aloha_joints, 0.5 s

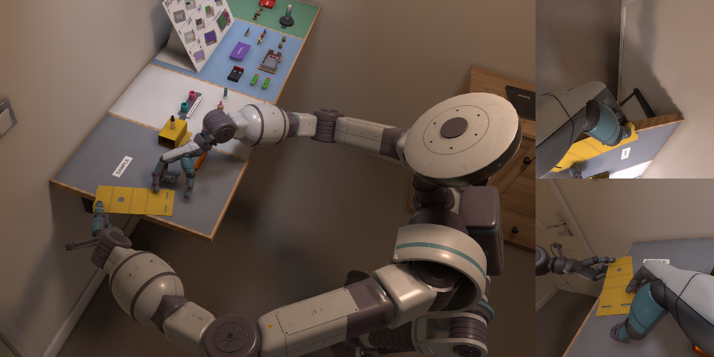R joints 87 29 -52 93 64 -58 56, 827 61 26, -18 66 -73, 98 15 -11, 53, tips 22 8 154, 22 108 154, 8 54 93. L joints 114 44 -99 70 132 -31 125, 995 202 2, 61 -79 0, 0 0 100, 0, tips 22 -50 153, 25 -66 154, 9 -55 86. Torso joints 358. Base. Camera 402 851 1222, 11 -63 -77, -93 -34 15
[1.982, 0.772, -1.721, 1.218, 2.304, -0.545, 2.184, 0.00, 0.022, -0.050, 0.153, 0.025, -0.066, 0.154, 0.009, -0.055, 0.086, 1.518, 0.503, -0.909, 1.621, 1.116, -1.017, 0.983, 0.44, 0.022, 0.008, 0.154, 0.022, 0.108, 0.154, 0.008, 0.054, 0.093, 0.358, 0.000, 0.000, 0.000]

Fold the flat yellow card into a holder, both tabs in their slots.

[1.974, 0.765, -1.714, 1.201, 2.309, -0.551, 2.173, 0.00, 0.025, -0.077, 0.140, 0.030, -0.039, 0.141, 0.009, -0.055, 0.080, 1.521, 0.494, -0.918, 1.597, 1.129, -1.038, 0.983, 0.45, 0.022, 0.008, 0.154, 0.017, 0.110, 0.154, 0.008, 0.054, 0.093, 0.358, 0.000, 0.000, 0.000]
